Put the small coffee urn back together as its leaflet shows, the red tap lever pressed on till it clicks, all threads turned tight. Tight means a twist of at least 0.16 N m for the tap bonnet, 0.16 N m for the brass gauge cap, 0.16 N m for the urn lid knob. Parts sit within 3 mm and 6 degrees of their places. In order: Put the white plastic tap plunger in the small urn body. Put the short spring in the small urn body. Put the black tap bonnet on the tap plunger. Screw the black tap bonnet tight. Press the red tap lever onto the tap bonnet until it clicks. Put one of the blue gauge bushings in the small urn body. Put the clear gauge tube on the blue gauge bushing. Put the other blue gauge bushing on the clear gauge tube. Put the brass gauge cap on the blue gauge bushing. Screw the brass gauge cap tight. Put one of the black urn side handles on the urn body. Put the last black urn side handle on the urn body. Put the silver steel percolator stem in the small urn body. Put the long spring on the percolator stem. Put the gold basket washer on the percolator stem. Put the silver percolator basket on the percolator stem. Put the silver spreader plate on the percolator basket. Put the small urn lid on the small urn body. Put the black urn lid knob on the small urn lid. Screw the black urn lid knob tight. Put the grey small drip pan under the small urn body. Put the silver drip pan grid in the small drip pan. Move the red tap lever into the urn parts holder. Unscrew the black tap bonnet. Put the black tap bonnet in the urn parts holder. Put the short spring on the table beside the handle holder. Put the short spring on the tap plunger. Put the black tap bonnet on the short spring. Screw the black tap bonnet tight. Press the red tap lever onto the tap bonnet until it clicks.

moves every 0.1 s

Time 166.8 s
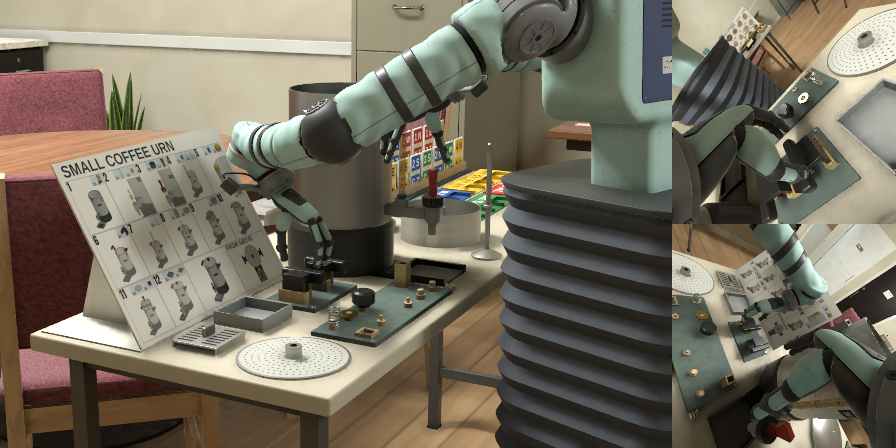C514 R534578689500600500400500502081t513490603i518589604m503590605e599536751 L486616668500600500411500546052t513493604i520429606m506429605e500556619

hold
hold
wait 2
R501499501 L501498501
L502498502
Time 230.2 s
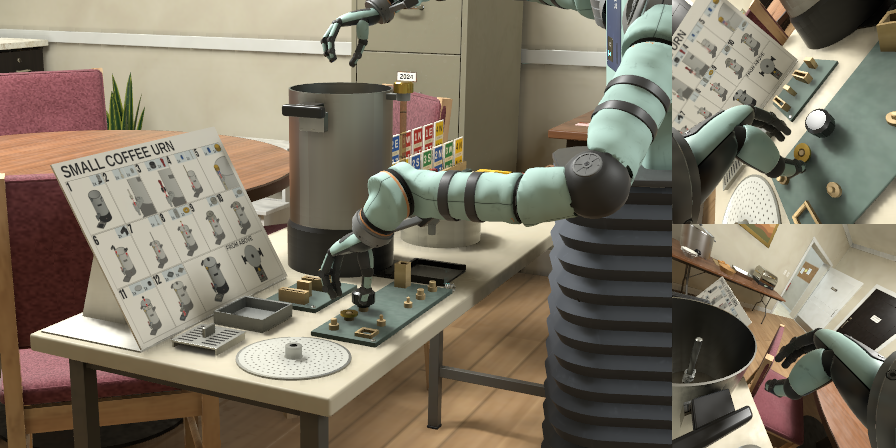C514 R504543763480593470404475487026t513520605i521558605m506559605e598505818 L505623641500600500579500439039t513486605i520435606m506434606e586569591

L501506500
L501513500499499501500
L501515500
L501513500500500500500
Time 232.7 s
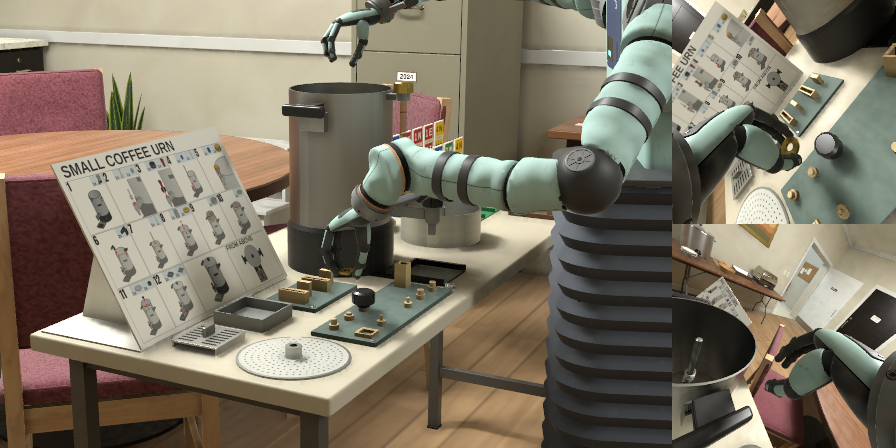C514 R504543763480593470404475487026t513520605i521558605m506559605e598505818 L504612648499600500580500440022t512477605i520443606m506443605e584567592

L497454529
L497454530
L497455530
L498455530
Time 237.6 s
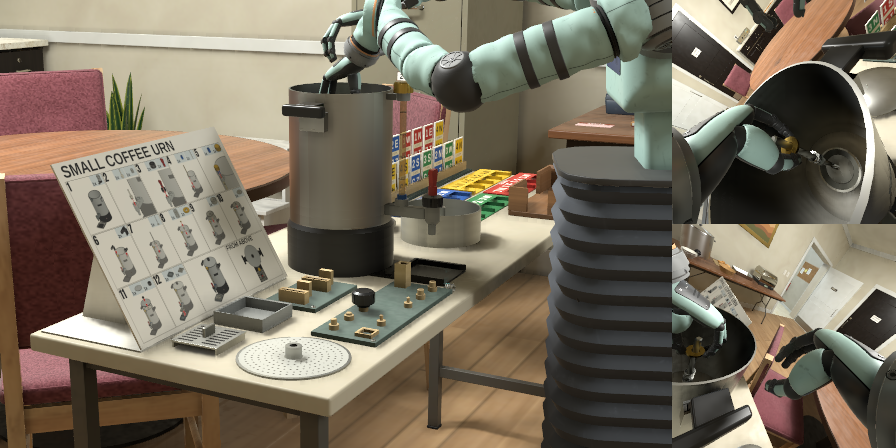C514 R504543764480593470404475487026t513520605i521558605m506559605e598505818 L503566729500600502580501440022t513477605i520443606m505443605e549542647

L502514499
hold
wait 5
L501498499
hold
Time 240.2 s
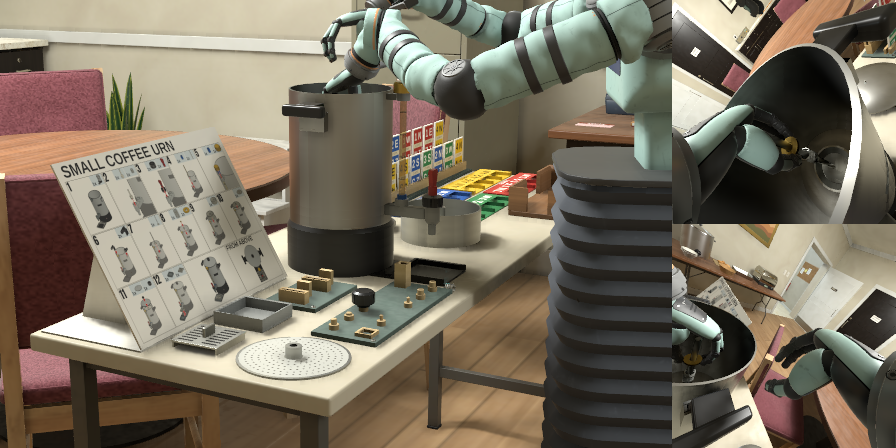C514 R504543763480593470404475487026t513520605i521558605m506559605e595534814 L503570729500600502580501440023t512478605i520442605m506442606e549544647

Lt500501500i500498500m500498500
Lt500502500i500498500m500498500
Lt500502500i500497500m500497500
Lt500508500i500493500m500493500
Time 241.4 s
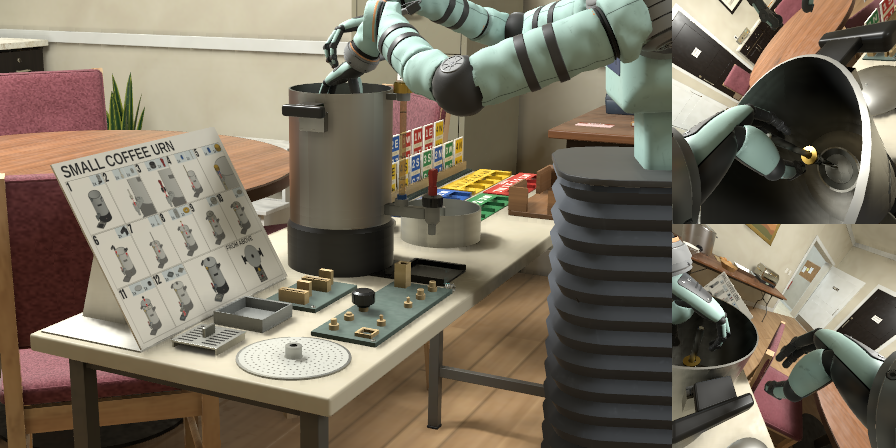C514 R506547766481594473404477485030t512518604i520561605m505561605e597534815 L503565729500600502580501439041t513488604i520435605m506434606e549542647

R520534519505498496500t500499500 L495464482503501500500
R525540518506498496500 L490462470505501500500
R529543513507498496500e527514507 L487464463509501501500
R531543509507498496500e527514505 L484469459512502501500
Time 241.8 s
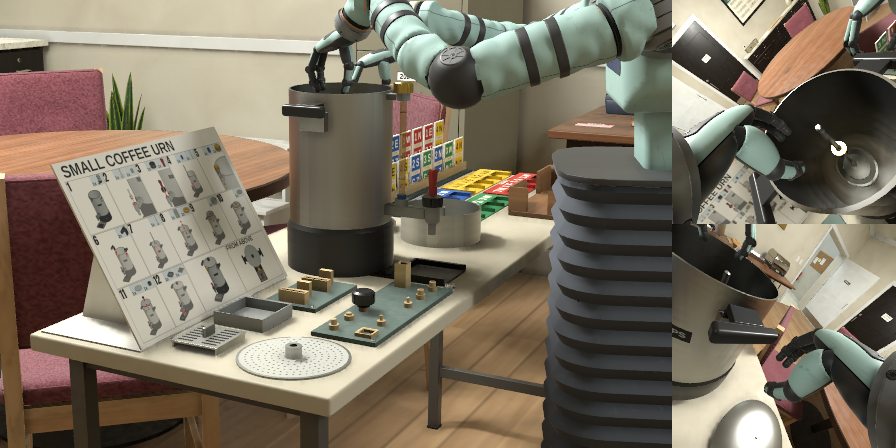C514 R518566774487597481403484481032t512517604i520561605m505561605e609539819 L498550716499599513578509439041t513488604i520435605m506434606e546539637

R532542506506497496500e526512504 L482476458514503501500e504508467
R533542503506498496500 L483482461515503501500
R534542501506498496500 L486488469514503501500
R535542499505498497500 L489492478511502501500
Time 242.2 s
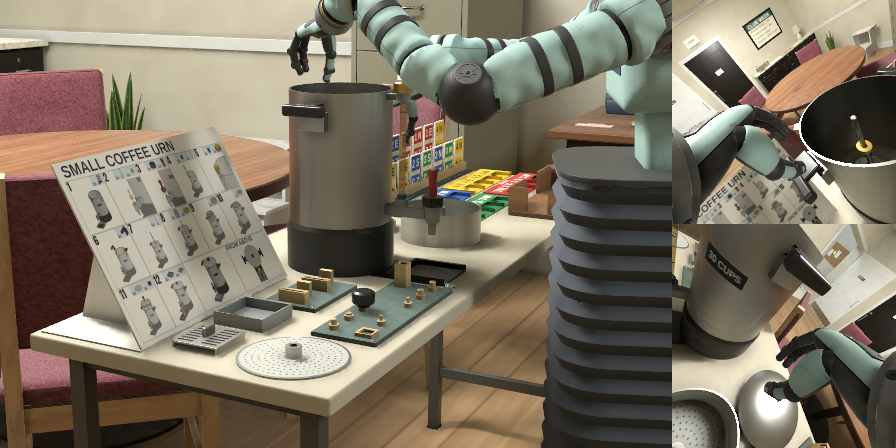C514 R532586776493599489403491476031t512517604i520561605m505561605e622544821 L490543702499594534575523438041t513488604i520435605m506434606e548542624

R536542499505498497500 L495496489505501501500
R536541498506498497500 L500499497
R535541498506498497500
R532538499505498497500
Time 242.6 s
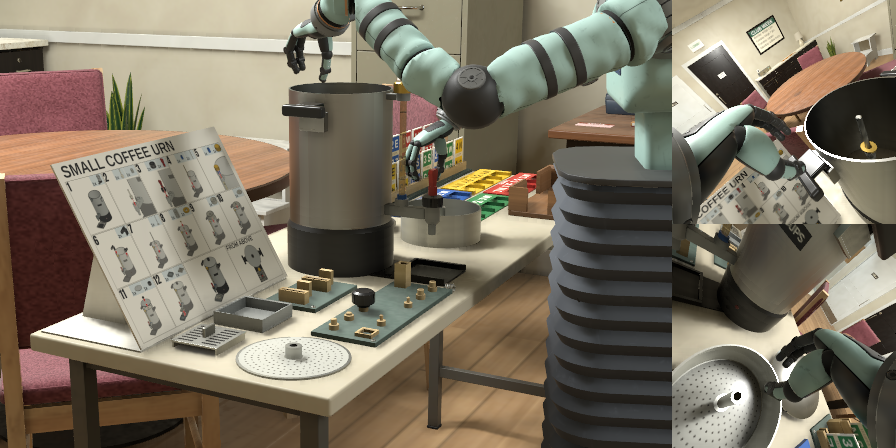C514 R548605776497600497404497473031t512517604i520561605m505561605e634550820 L489542700498593536575525438041t513488604i520435605m506434606e549544622

R526529498504498497500
R518520498
R508508499501500499500
R502500499
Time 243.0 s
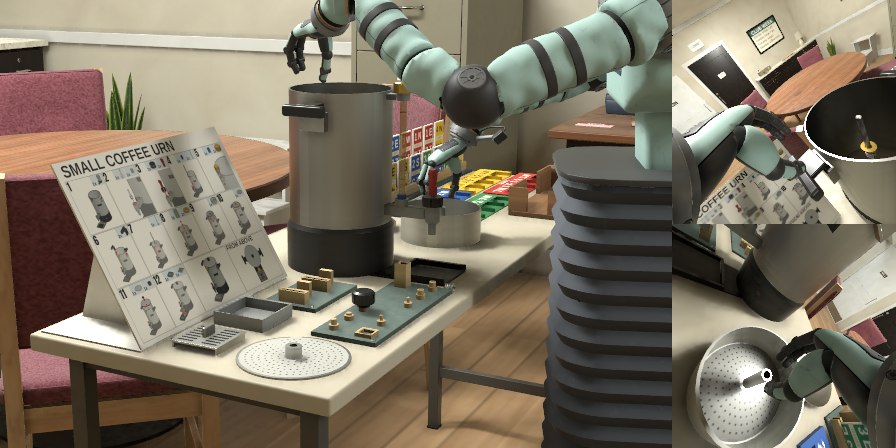C514 R554612775500600500404500471031t512517604i520561605m505561605e639553818 L489542700498593536575525439041t513488604i520435605m506434606e549544622

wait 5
L502499499
hold
hold
R501506498
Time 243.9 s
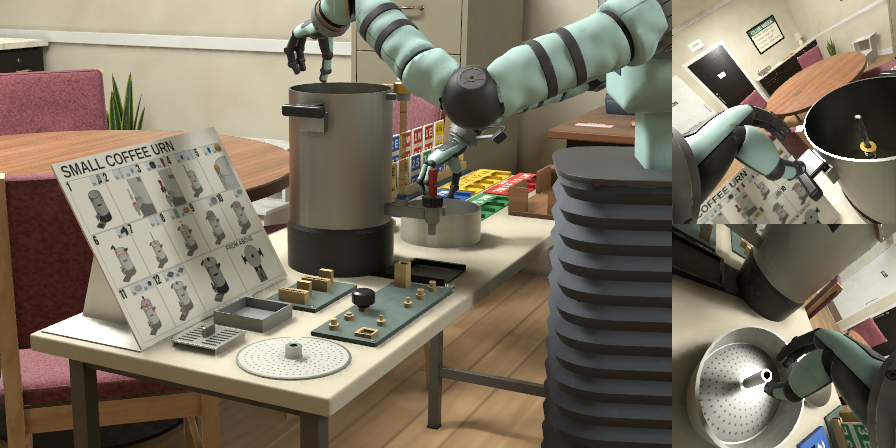C514 R554612775500600500404500471031t512517604i520561605m505561605e639553818 L490543701498593536575525438041t513488604i520435605m506434606e549544622

R501514497
R501516498
R501514499
R500508499
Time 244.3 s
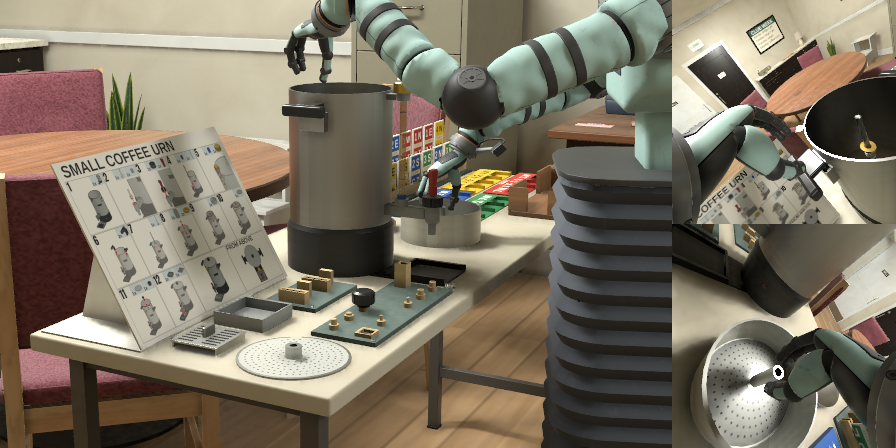C514 R554619775500600500404500471031t512517604i520561605m505561605e639557816 L490543701498593536575525439041t513488604i520435605m506434606e549544622

hold
hold
Rt500502500i500498500m500498500
Rt500505500i500496500m500496500
hold
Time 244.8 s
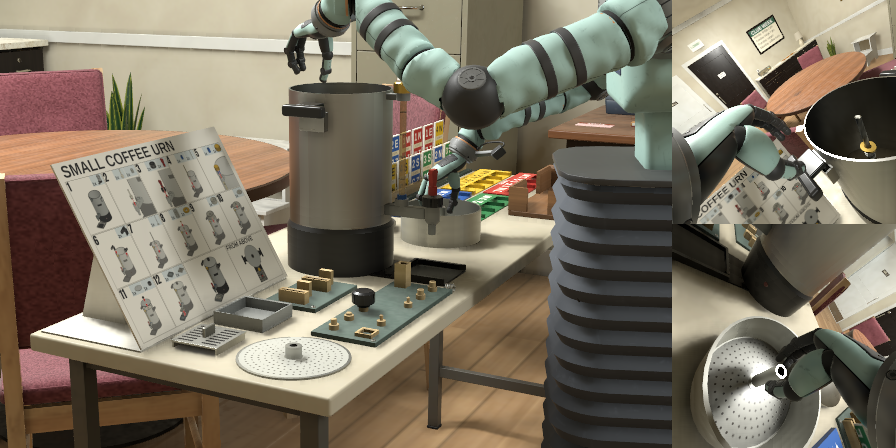C514 R554620775500600500404500471026t513520604i520559605m505559605e639558815 L490543701498593536575525439041t513488604i520435605m506434606e549544622

Rt500504500i500496500m500496500
Rt500503500i500496500m500496500
Rt500503500m500496500
Rt500503500i500496500m500496500
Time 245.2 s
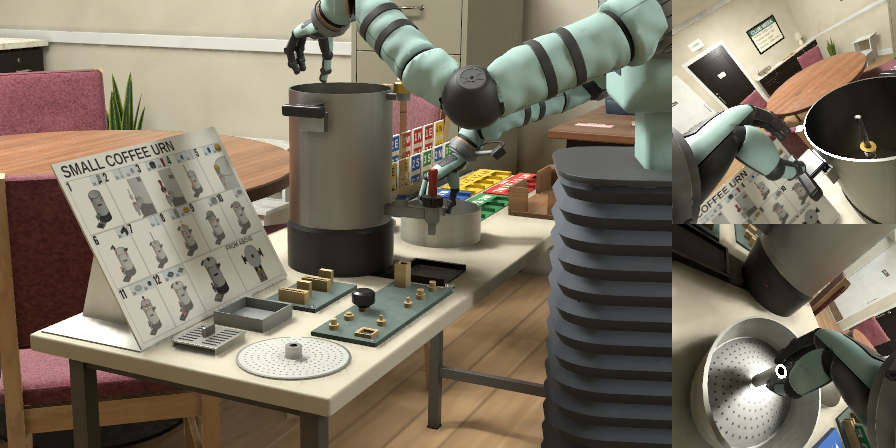C514 R554620775500600500404500471019t513523604i520555605m505554605e639558815 L490543701498593536575525439041t513488604i520435605m506434606e549544622

Rt500499500i500496500m500496500
Ri500496500m500496500
Ri500496500m500496500
Ri500496500m500496500
Ri500496500m500501500
Rt500501500i500498500m501500500
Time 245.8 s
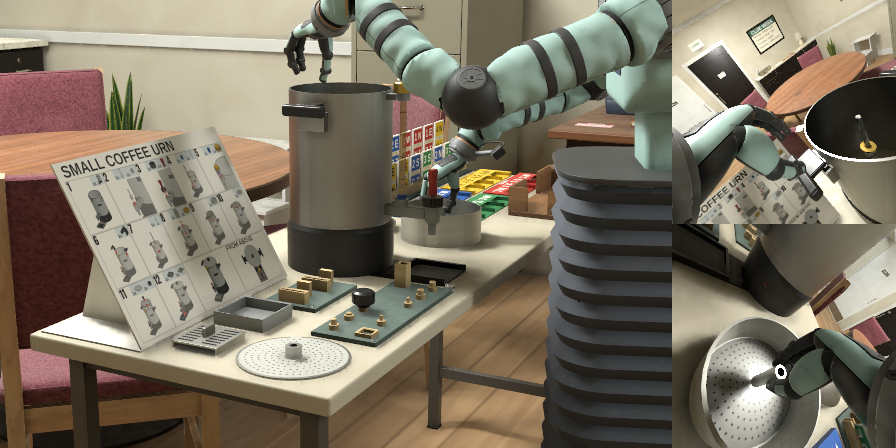C514 R554620775500600500404500471015t512522604i520549606m505550605e639558815 L490543700498593536575525439041t513488604i520435605m506434606e549544622

Rt501506499i500499499m500498499
Rt501511498i499497498m500495498
Rt501506499i500498499m500497499
Rt500506499i499497499m500497499
Rt500507498i499496499m500496499
Rt500508498
Rt501510498i499495499m500495498
hold
R501496499t501511497i500495498
R501485499m499495498
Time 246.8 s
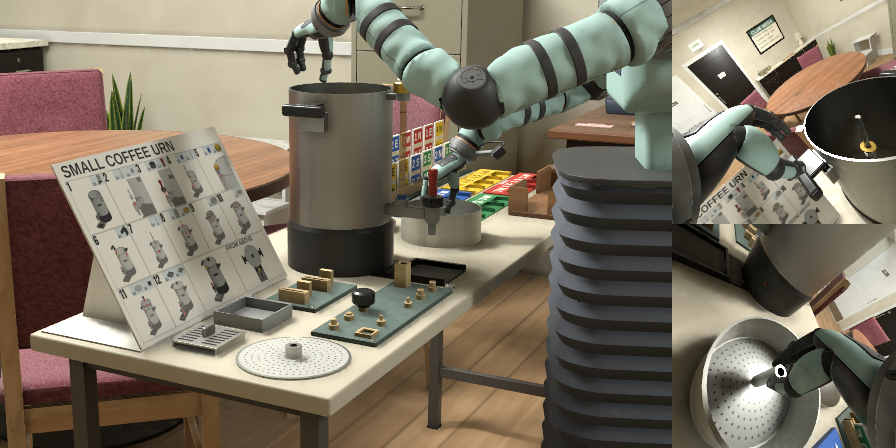C514 R554620775500600500404500471012t513524605i520548605m506549605e639558815 L490543701498593536575525439041t513488604i520435605m506434606e549544622

R501471499m499494498
R501456497t500512497i499494498m499494497 L501498499
R501447495t500513496m499493496e494476513
R500444494
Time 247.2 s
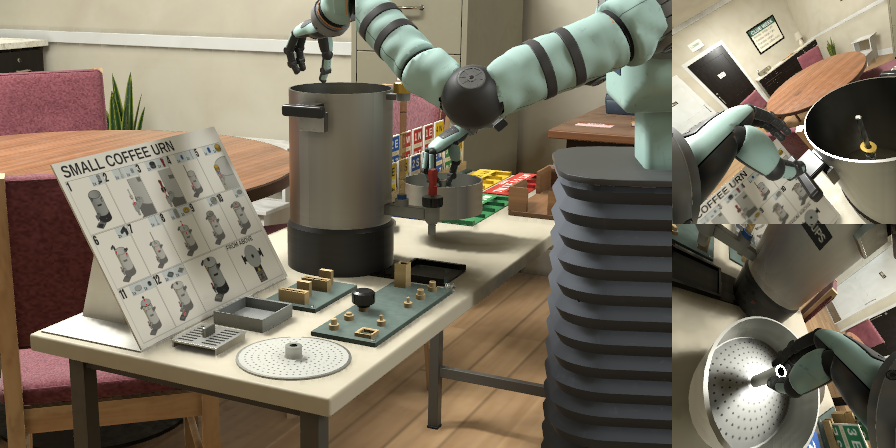C514 R554603774500600500404500472011t513524604i520548605m505548605e638549820 L490543701498593536575525438041t513488604i520435605m506434606e549544622

R500444494t501513496m500493497
R501444494
R501444494
R500443494
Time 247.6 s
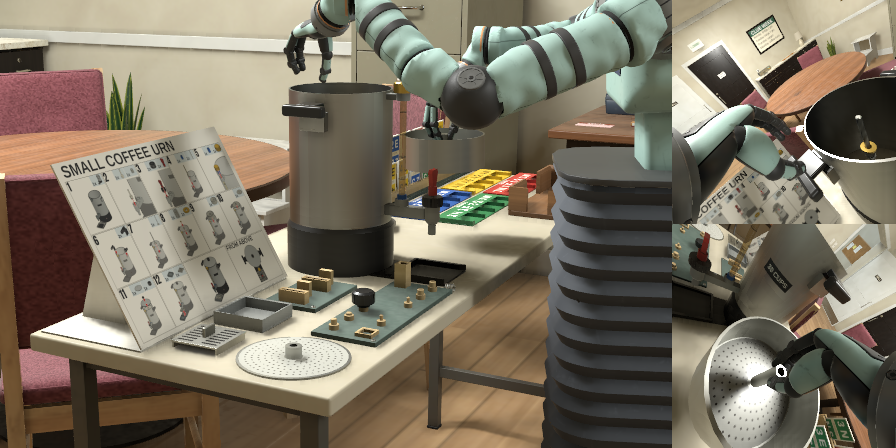C514 R554579772500600500404500472011t513525604i520548605m506549605e634533826 L489543701498593536575525438041t513488604i520435605m506434606e549544622

R500443494
R500443494
R499444492e489467501
R494445489e480478498
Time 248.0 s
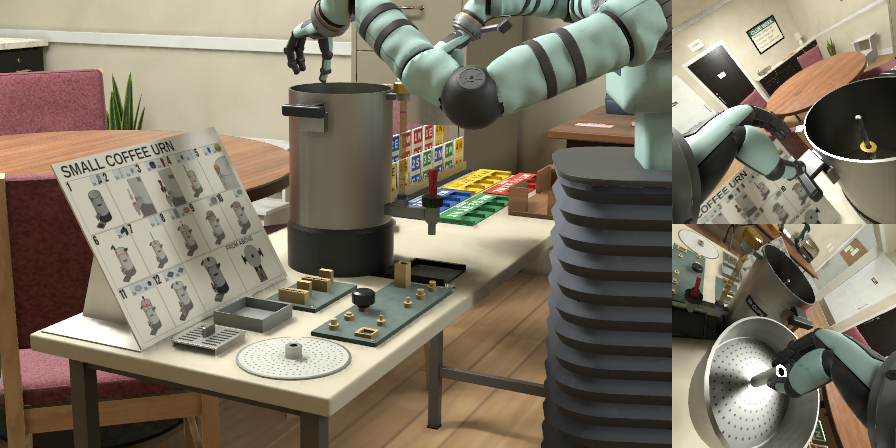C514 R554555769500600501404500471011t513525604i520548605m506549605e629516827 L490543701498593536575525439041t513488604i520435605m506434606e549544622

R488448485e469488496
R480455479
R472462474
R465473470
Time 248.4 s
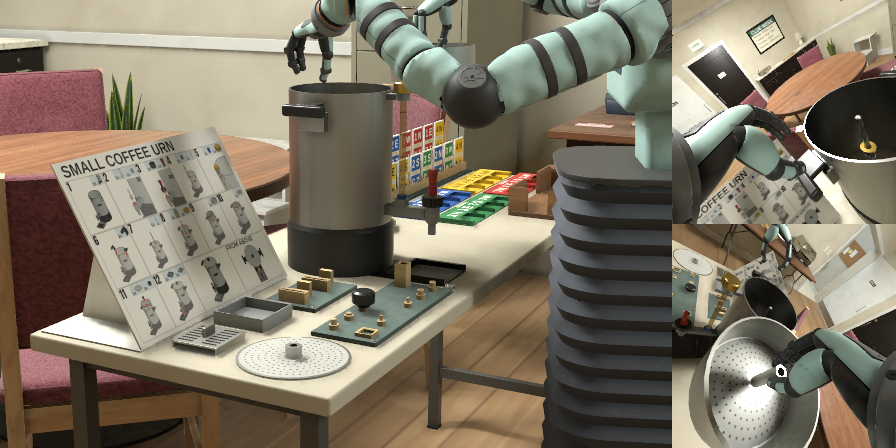C514 R545536761500600500404500472011t513525604i520548605m506549605e611512824 L490543701498593536575525439041t513488604i520435605m506434606e549544622

R461482467
R459489466
R459495466
R459498466
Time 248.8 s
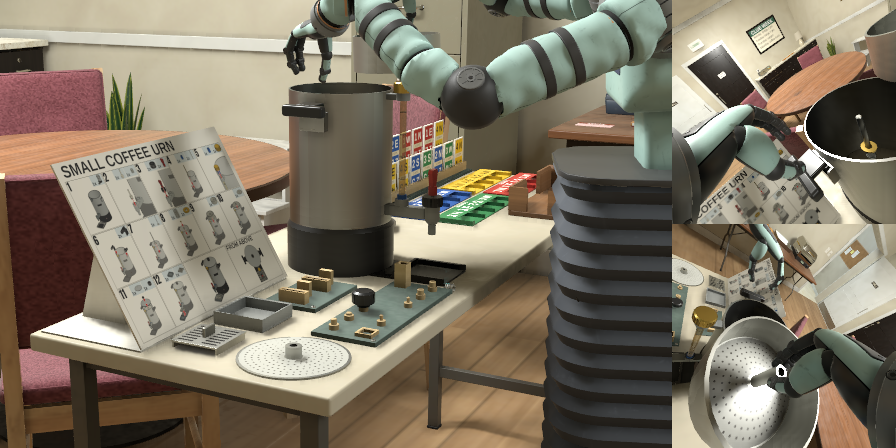C514 R526531747501600501404501471011t513525604i520548605m506549605e587513811 L489543701498593536575525439041t513488604i520435605m506434606e549544622

R458498466e460510462
R458498467
R461500469
R471506477m499492496
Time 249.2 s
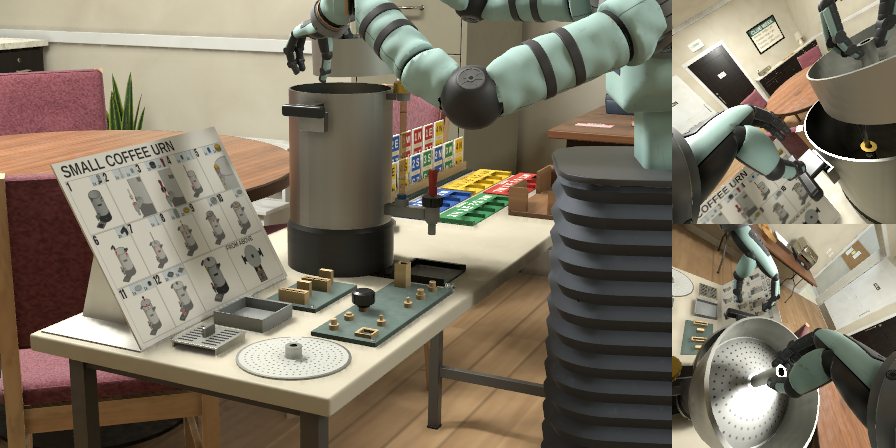C514 R507532732501600501404502471011t513525604i520548605m506549605e571515794 L489543700498593536575525439041t513488604i520435605m506434606e549544622

R483512487
R494509495
R500502500
hold
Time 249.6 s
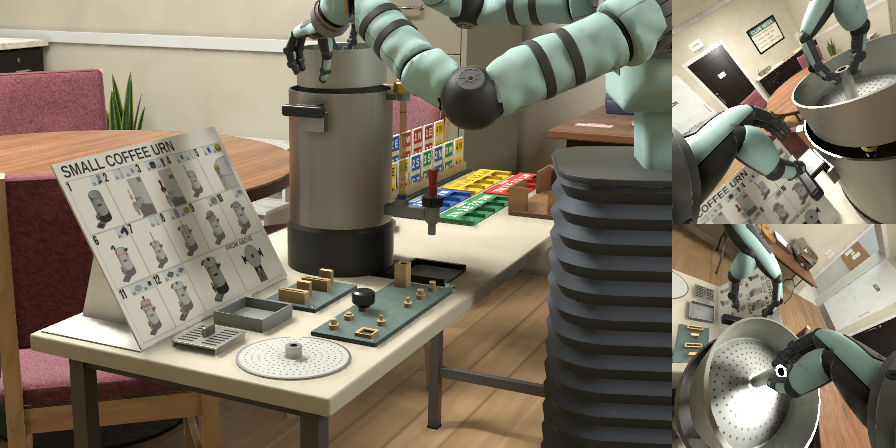C514 R502535729500600501404500471011t513525604i520548605m505549605e568518790 L489543700498593536575525439041t513488604i520435605m506434606e549544622

hold
hold
hold
R502508500501500502500
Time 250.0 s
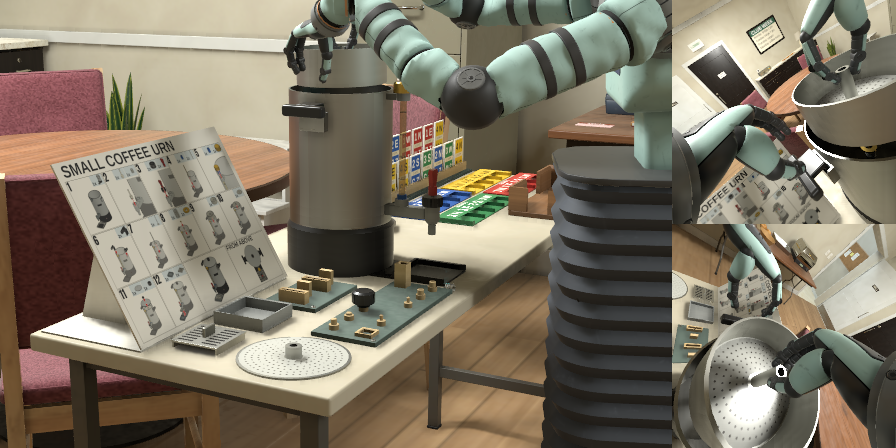C514 R502535729500600500404500471011t513525604i520548605m505549605e568518790 L489543700498593536575525439041t513488604i520435605m506434606e549544622

R503517500502500503500
R502517500501500502500
R501515500
R501519499
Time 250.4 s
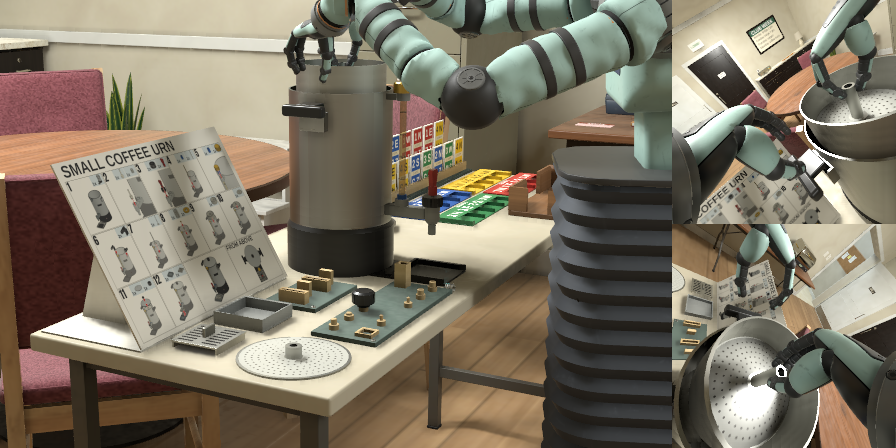C514 R502543729497600502404498471011t513525604i520548605m505549605e569523791 L489543700498593536575525439041t513488604i520435605m506434606e549544622

R502525499
R502529500
R502532500
R502529500
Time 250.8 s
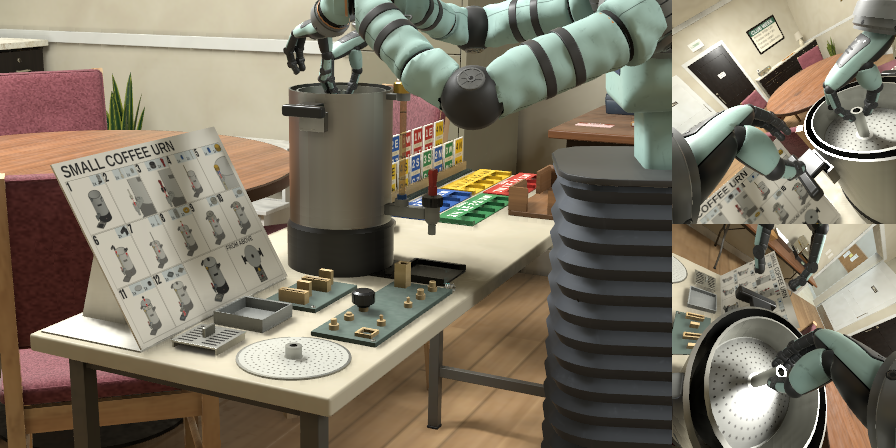C514 R502557729497600502404498471011t513525604i520548605m505549605e572531791 L489543700498593536575525439041t513488604i520435605m506434606e549544622

R501523500
R501512500
R502502499
R502498499
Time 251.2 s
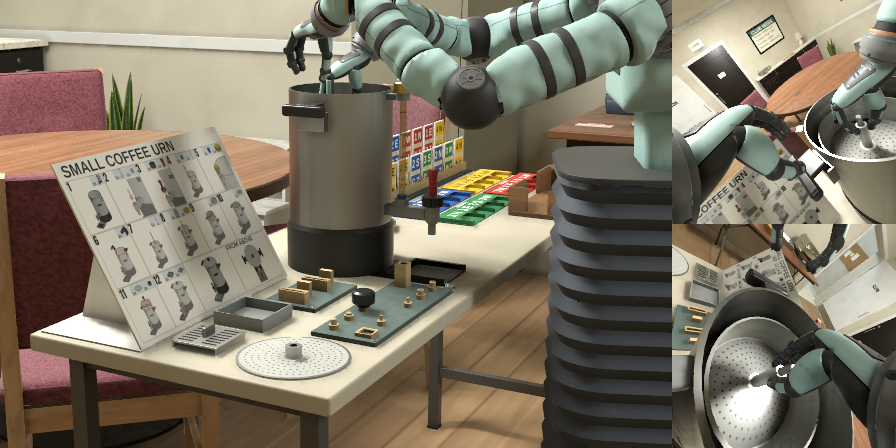C514 R502564729497600502404498471011t513525604i520548605m505549605e573535791 L489543700498593536575525439041t513488604i520435605m506434606e549544622

hold
hold
R501498500t502510498i499496499m500493497
Rt501503499i500499499m500498499
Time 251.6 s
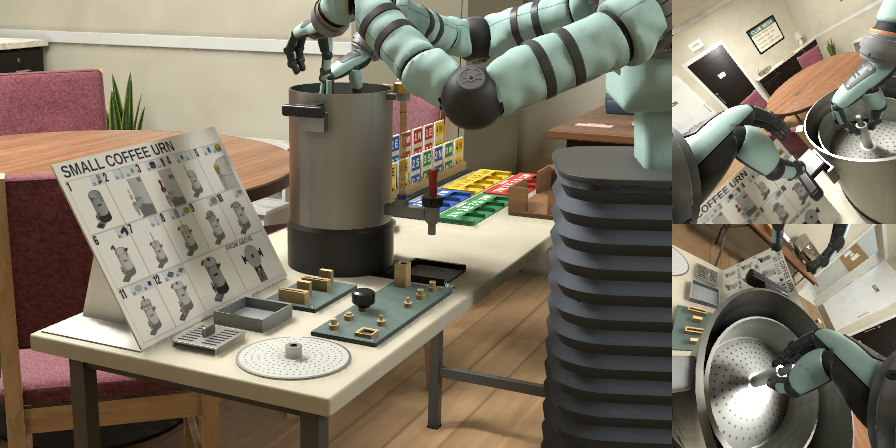C514 R502564729497600502404498471011t513525604i520548605m505549605e573535791 L489543700498593536575525439041t513488604i520435605m506434606e549544622

Rt500499500i500501500m500501500
Rt499499500i500501500m500502500
Rt499499500i500502500m500502500
Rt500498500i500503500m500502500
